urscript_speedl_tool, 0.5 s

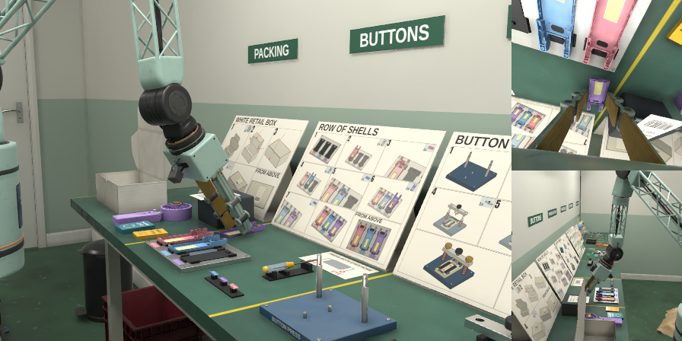R -51 309 1250, 42 84 35, -64 0 77, 49. Camera 1142, 0 15 99, 100 0 0

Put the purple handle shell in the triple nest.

speedl(in_tool([0.001, 0.001, 0.002, 0.00, 0.00, 0.00]), a=5)
rq_move(207)
